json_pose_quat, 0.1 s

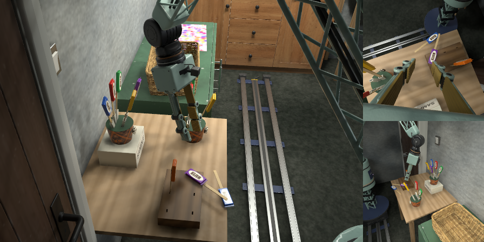R 574 -373 971, -31 10 -95, 25 97 2, 54. Base. Camera 303 482 1687, 27 -75 -61, -94 -34 1
{"arm": {"position": [0.574, -0.373, 0.971], "rotation": [0.163, -0.124, -0.978, -0.029], "gripper": 0.054}, "base": [0.000, 0.000, 0.000]}

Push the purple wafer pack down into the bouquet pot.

{"arm": {"position": [0.560, -0.338, 0.934], "rotation": [0.197, -0.175, -0.964, -0.041]}}
